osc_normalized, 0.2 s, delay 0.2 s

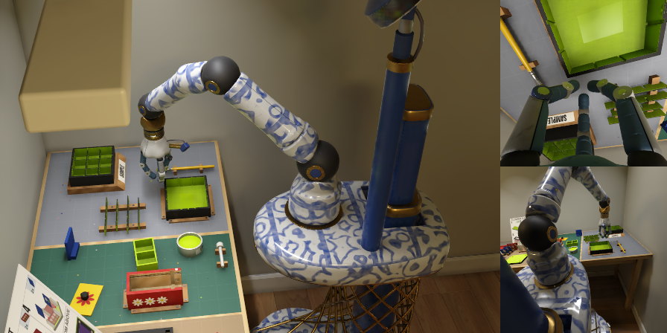R 484 -279 72, -1 0 -100, 71 71 -1, 15, tips 0 -16 147, 13 8 146, -13 8 146. Base. Camera 423 1366 1331, -11 -79 -60, -99 13 1

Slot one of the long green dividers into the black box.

[0.202, 0.215, -0.010, -0.005, -0.006, -0.421, 0.76, 0.000, 0.000, 0.000, 0.000, 0.000, 0.000, 0.000, 0.000, 0.000, 0.000, 0.000, 0.000]
